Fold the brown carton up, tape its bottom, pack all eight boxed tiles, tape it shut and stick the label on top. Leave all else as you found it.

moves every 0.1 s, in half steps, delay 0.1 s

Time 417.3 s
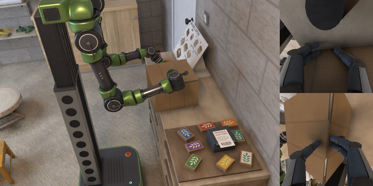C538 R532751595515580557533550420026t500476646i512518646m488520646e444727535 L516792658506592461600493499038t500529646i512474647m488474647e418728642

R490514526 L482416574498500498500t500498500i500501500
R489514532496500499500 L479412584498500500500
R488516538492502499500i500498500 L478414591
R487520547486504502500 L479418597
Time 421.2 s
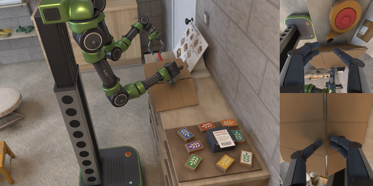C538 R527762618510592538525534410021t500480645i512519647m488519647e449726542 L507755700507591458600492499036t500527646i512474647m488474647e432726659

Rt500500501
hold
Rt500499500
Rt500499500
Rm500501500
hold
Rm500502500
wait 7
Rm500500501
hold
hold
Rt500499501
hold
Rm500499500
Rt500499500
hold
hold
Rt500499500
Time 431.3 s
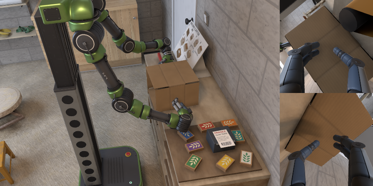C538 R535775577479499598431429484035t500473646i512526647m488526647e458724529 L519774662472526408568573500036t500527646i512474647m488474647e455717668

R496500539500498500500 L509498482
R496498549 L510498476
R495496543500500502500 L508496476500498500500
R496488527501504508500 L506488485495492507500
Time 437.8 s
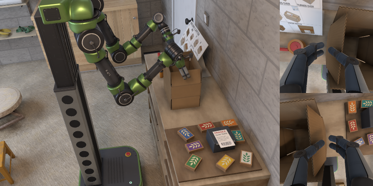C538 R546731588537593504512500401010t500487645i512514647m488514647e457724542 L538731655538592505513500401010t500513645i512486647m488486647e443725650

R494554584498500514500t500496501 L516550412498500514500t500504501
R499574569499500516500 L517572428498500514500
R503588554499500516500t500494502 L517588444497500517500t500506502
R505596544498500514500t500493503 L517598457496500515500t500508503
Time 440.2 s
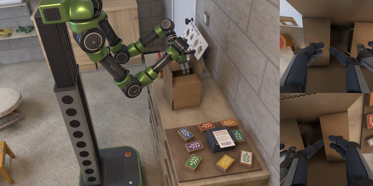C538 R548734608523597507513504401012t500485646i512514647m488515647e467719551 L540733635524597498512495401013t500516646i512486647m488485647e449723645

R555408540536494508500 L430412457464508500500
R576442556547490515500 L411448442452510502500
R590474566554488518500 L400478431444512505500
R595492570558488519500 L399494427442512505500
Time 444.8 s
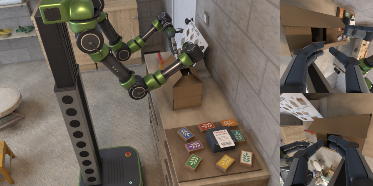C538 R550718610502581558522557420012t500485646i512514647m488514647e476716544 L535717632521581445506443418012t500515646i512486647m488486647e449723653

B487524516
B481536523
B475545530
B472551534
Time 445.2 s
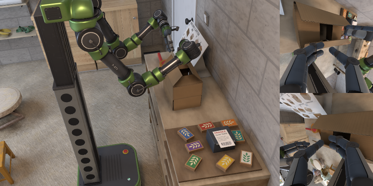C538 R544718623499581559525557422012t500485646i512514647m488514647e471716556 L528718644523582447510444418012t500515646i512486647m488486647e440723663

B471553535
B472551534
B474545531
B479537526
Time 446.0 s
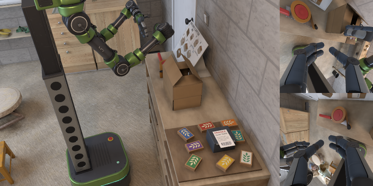C538 R509718679490582557538556426012t500485646i512514647m488514647e451716598 L490717697532581450523443421012t500515646i512486647m488486647e403722699

hold
hold
hold
hold
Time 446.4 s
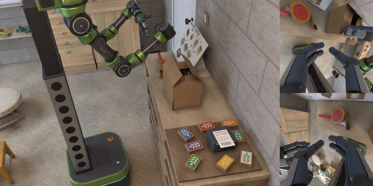C538 R511718677490581558537557427012t500485646i512514647m488514647e451716598 L492718695531581451523443421012t500515646i512486647m488486647e403723699

hold
hold
hold
R503504506500492486500t500496500i500504500m500503500 L484504490500500502500t500504500i500496500m500496500
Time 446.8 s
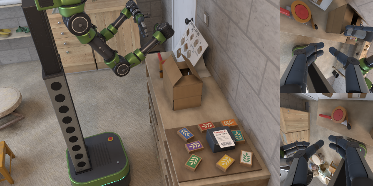C538 R510718678490581557537556426012t500485646i512514647m488514647e451716598 L490717696532581451523443421012t500515646i512486647m488486647e403723699

R505510519499484468500t500488500i500512500m500512500 L464512488499500506500t500512500i500488500m500488500
R508520537495470444500t500484500i500516500m500516500 L439530498493492517500t500520500i500480500m500480500
R514526548494460424500t500487500 L428548516484482529500t500525500i500474500m500474500
R520526558493450410500 L428566544472470541500t500527500i500472500m500472500
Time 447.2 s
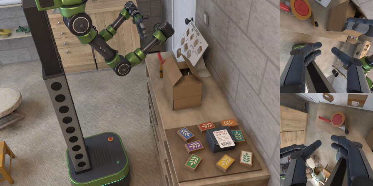C538 R512720681498583556551549430030t500475646i512523647m488523647e451715600 L486720695529582450526443422032t500526646i512476647m488476647e399724697

R522520561492442404500 L438578567461460549500t500528500i500471500m500471500
R523512563492436404500 L451576581456458550500t500527500i500476500m500471500
R523506563493432406500 L461566583457460546500t500524499i500478500m500475499
R520500562491426408500 L472546574463470534500
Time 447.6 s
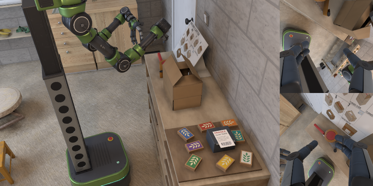C538 R516724691525579556587508451045t500468646i512530647m488530647e451713606 L475731705520577439555440442099t500559646i512443648m488442648e391726696

R518494558489424411500 L481528558471482523500t500508499i500489499
R513492557486420413500 L490514536484490511500t500503500i500495499
R513490555484418415500
R510490551481414420500
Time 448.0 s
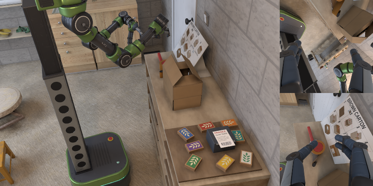C538 R520723702537566566590457493045t500468646i512531647m488531647e452710613 L471738715517567428571441462126t500575645i512427647m488426646e391725700

R506490548477412425500
R503490544474408429500
R499492543473406432500
R496494539469406436500
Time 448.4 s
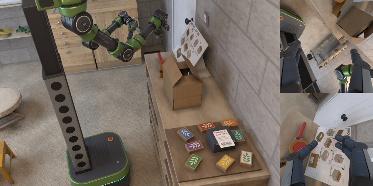C538 R522722711528559576554425539045t500468646i512531647m488531647e455704620 L471738716517567427572441463126t500575646i512426647m488426646e391725700

R492496536468404438500
R491496530464402443500
R486496529463400447500
R484494525459400450500
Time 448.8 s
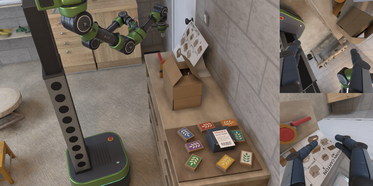C538 R521722718507566574494426567045t500468646i512531647m488531647e458696628 L471738716517567427572441463126t500575646i512426647m488426646e391725700

R482494523458400452500
R481492519456400455500
R481488519454400457500
R481484519452400457500
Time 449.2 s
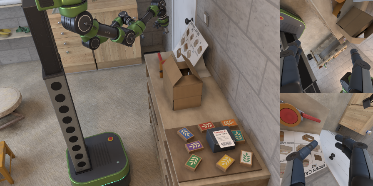C538 R518722722489583555437452561045t500468646i512531647m488531647e459687637 L471738716517567427572441463126t500575646i512426647m488426646e391725700

R483480519453402459500
R483476521453406461500
R485474521455414463500
R489476518463430470500
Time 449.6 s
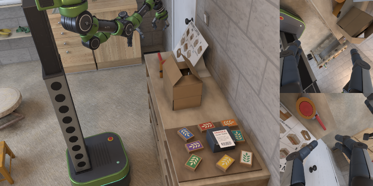C538 R515719725488597522404483522045t500468646i512531647m488531647e456677646 L471738716517567427572441463126t500575646i512426647m488426646e391725700

R490482514472446476500
R495488507484468486500
hold
R497496496
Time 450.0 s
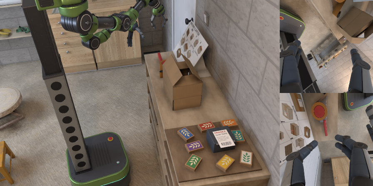C538 R514716728499600501401499488045t500468646i512531647m488531647e453672652 L471738716517567427572441463126t500575646i512426647m488426646e391725700

hold
hold
hold
hold
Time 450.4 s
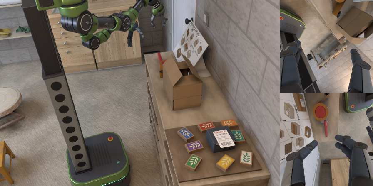C538 R514716728500600500401500486045t500468646i512531647m488531647e453672652 L471738716517567427572441463126t500575646i512426647m488426646e391725700

hold
L497498496
R497498496
hold
L498498498
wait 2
R497500494 L498500498
R497506494e500508500 L497506496e503508504
R497518494e500518502 L497518496e503520504
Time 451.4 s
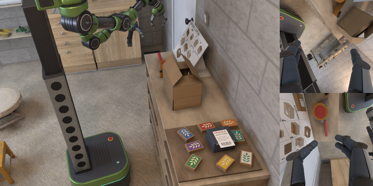C538 R514716728500600500401500486045t500468646i512531647m488531647e453672652 L471738716517567427572441463126t500575646i512426647m488426646e391725700

R497532496e502530502 L497532496e505534503
R497544496e502540502 L500544498e505544503
R500556498e500548502 L500556498e503550504
R499562496e500552500 L500564498e503554504
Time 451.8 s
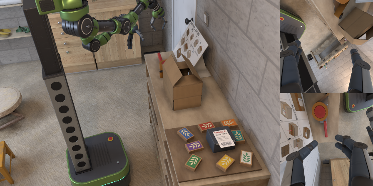C538 R514722728500600500401500486045t500468646i512531647m488531647e452677652 L471744716517567427572441463126t500575646i512426647m488426646e391730700

R499562496e500552500 L499564496e502554502
R497556496e500550502 L497558496e502552502
R497550496e500548502 L497550496e503552504
R497548496e500548502 L497548496e505552503
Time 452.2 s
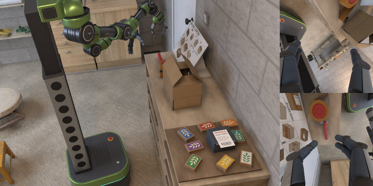C538 R514733728500600500401500486045t500468646i512531647m488531647e452687651 L471755716517567427572441463126t500575646i512426647m488426646e390739700

R497550496e502548502 L498550498e505552503
R497552496e502548502 L500552498e505552503
R499552496e502548502 L500552498e505552503
R499552496e502548502 L500552498e505552503
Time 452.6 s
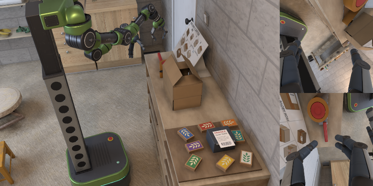C538 R514742728500600500401500486045t500468646i512531647m488531647e452696651 L471764716517567427572441463126t500575646i512426647m488426646e390749700

R499552496e502548502 L497552496e503552504
R497550496e500548502 L497552496e503552504
R497550496e500548502 L497550496e503552504
R497548496e500548502 L500548498e505552503
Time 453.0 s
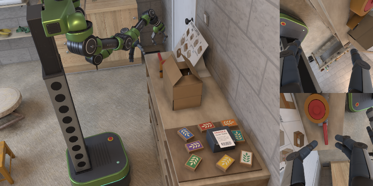C538 R514751728500600500401500486045t500468646i512531647m488531647e452705651 L471773716517567427572441463126t500575646i512426647m488426646e390758700

R498550498e500548502 L500550498e505552503
R498552498e500550502 L500552498e505552503
R497552496e500550502 L497552496e503552504
R499550496e502548502 L497552496e503552504
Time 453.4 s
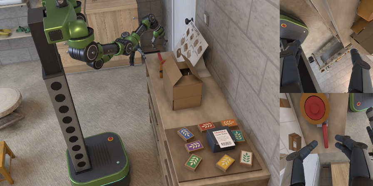C538 R514760728500600500401500486045t500468646i512531647m488531647e452714652 L471782716517567427572441463126t500575646i512426647m488426646e391767700

R499546496e502548502 L497546496e503552504
R499536496e503544504 L500538498e505550505
R497524496e502532502 L500524498e505536505
L500512498
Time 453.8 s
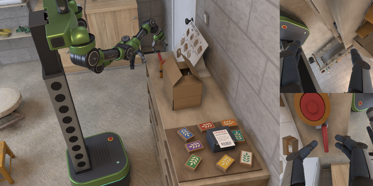C538 R514768728500600500401500486045t500468646i512531647m488531647e452723652 L471790716517567427572441463126t500575646i512426647m488426646e391776700

hold
hold
R499504496t500501500i500499500m500499500
R502522498
R504542497500500498500
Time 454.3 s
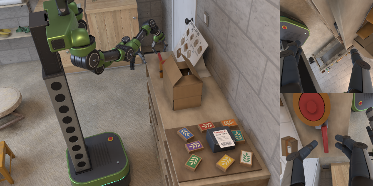C538 R514769728500600500401500486045t500468646i512531647m488531647e452725652 L471791716517567427572441463126t500575646i512426647m488426646e391778700

R506560497
R506572497t500504500i500496500m500496500
R505570495t500505499i500497499m500496499
R501564496t500503500i500497500m500497500
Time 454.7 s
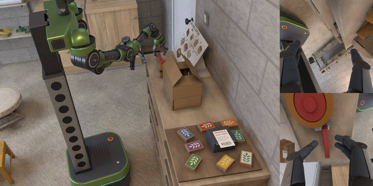C538 R515778728500600500401500486042t500470646i512529647m488529647e453725651 L471791716517567427572441463126t500575646i512426647m488426646e391778700

R499556496t500505499i500496499m500496499
R497548496t500504500i500496500m500496500
R497530496t500505500i500495500m500495500
R497514496t500504500m500496500
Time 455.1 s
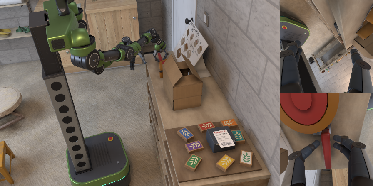C538 R515788728500600500401500486032t500475645i512525646m488525646e453724652 L471791716517567427572441463126t500575646i512426647m488426646e391778700

Rt500504500i500496500m500496500
Rt500505500i500496500m500495500
Ri500496500
Rt500499500i500496500m500496500
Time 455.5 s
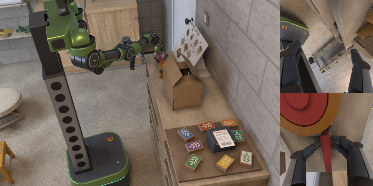C538 R515790728500600500401500486023t500480645i512520646m488520646e453724652 L471791716517567427572441463126t500575646i512426647m488426646e391778700

Rt500499500i500496500m500495500
Rt500501500i500501500m500499500
Rt500510497i500495498m500494498
Rt500518493i500489496m500489495
Rt500523490i500484494m500484493
Rt500521490m500484493
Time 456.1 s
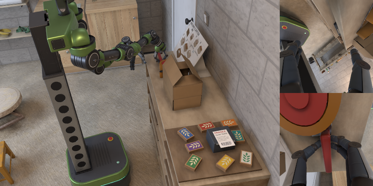C538 R516790728500600500401500486017t500483645i512517646m488516646e453724652 L471791716517567427572441463126t500575646i512426647m488426646e391778700

Ri500484494m500483494
R497496496502500498500m500483493
R497486492509502490500t500520491
R492474489514502484500
R490462486518502477500
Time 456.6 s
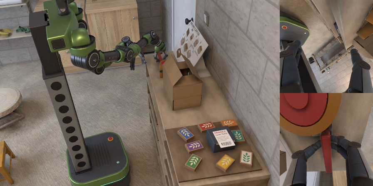C538 R516790728503600502401503487016t500483645i512516646m488516646e452727651 L471791716517567427572441463126t500575646i512426647m488426646e391778700

R485448482525504468500
R482434477534506458500
R477424469542510448500
R473418460547514442500
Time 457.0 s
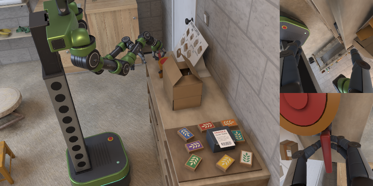C538 R514781726522596517403524491016t500483645i512516646m488516646e444746642 L471791716517567427572441463126t500575646i512426647m488426646e391778700

R470418452552518437500
R471420448554524436500
R471426446554528436500
R472434444555534438500
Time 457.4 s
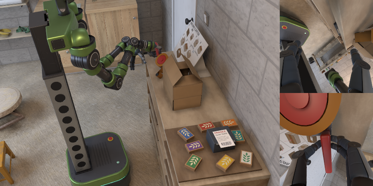C538 R510768718556573538418556514016t500483645i512516646m488516646e432764627 L471791716517567427572441463126t500575646i512426647m488426646e391778700

R472442444553538441500
R474450443553544443500
R474454443552546445500
R477462445552550447500
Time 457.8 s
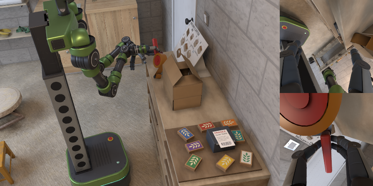C538 R506758709584537539447569549016t500483645i512516646m488516646e423771617 L471791716517567427572441463126t500575646i512426647m488426646e391778700

R479466449549550453500
R483466458541544463500
R491454469530532475500 L506492497502502500500
R500426478520520485500 L519476491506506501500
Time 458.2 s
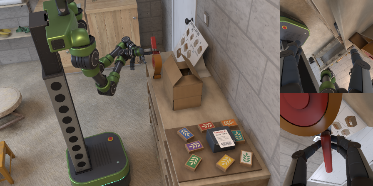C538 R503751700598506520481561577016t500483644i512517646m488516646e421770620 L471791716517567427572441463126t500575646i512426647m488426646e391778700

R509394482513510492500 L540454483511510504500
R515364483i500480492 L563430475519514505500
R523346482504502499500 L582410466525516506500
R535340476504500499500 L594398458527516506500
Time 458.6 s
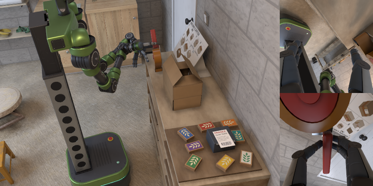C538 R505734698599500514488556582016t500484644i512519647m488516646e423768624 L478783714511572432571446454126t500575646i512426647m488426646e396776703

R548340470504500499500 L599392451529514503500
R561346462506498499500 L600390443529512503500
R573350453508498501500 L597390437527510502500
R580354446510496500500t500518492 L594392430527506502500
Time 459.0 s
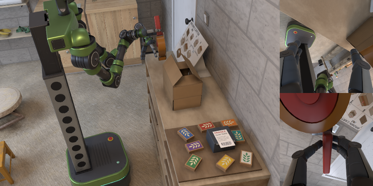C538 R514707693599500515488553584016t500484644i512519647m488516646e428763630 L495766706503583444568457440126t500575646i512426647m488426646e414769708

R580360434512496500500 L591392424525504502500
R577374412514496502500 L588394419525502502500
R569394387518498501500 L585396413525500502500
R554422361523498502500 L580400406522498500500
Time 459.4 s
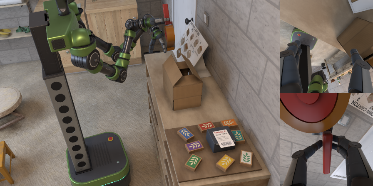C538 R528685681599500517485546588016t500484644i512519647m488516646e439755635 L511748694500590457567468433126t500575646i512426647m488426646e433757706

R541446343527500504500 L576402398522496500500
R533464332527500504500 L572408393522494500500
R529472329529500503500 L568412385522492500500
R526478327529500503500 L563422378523490502500
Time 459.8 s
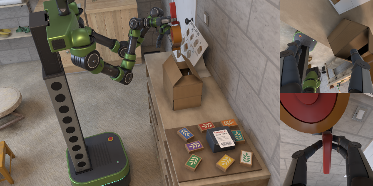C538 R536676656599500517484531594016t500484644i512518647m488516646e448755629 L524733678499595470568478430126t500575646i512426647m488426646e448744697

R526482327529500505500 L557432369523490502500
R524486328529502505500 L550446360525488502500
R524492328533502505500 L541464355526488500500
R525504330535500506500 L533484357526486500500
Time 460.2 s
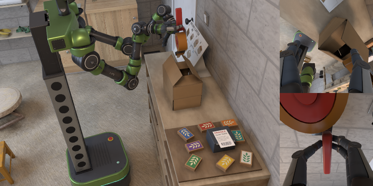C538 R541674626598500517483513598016t500484644i512518647m488516646e458757618 L535722656499599483573489433126t500575646i512426647m488426646e459729682

R525514332539500506500 L523500371526488498500
R525526334542500507500 L515510396522490498500
R525534334542502507500 L506512426516494497500
R524536336544500509500 L502508461
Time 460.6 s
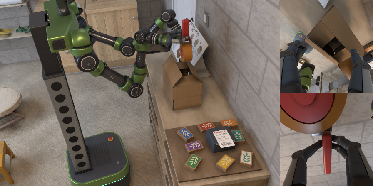C538 R546677597598499518482489598016t500484644i512518646m488516646e466758601 L539722635499600497577499437126t500575646i512426647m488426646e460721664

R522538338544500509500 L498502486504498497500
R522542338546500509500
R523554342546500509500
R522572350548500508500
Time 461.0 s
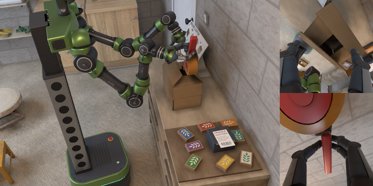C538 R551685570598500518484463592016t500484644i512517646m488516646e468760579 L540723632500600500578500438126t500575646i512426647m488426646e460720660

R518594365550500510500
R515616384552500510500
R512628403552502510500
R511632417548502508500
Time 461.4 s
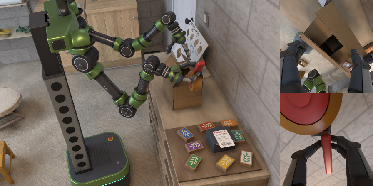C538 R555702547598500518486438577016t500483644i512516646m488516646e460765563 L540723632500600500578500438126t500575646i512426647m488426646e460720660

R507620430544502507500
R505598446535500506500
R502568463525500504500
R499536480515500504500
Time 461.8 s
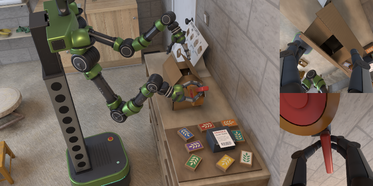C538 R557722535599499517489421560016t500483644i512516646m488516646e448771560 L540723632500600500578500438126t500575646i512426647m488426646e460720660

hold
hold
hold
R498496502
hold
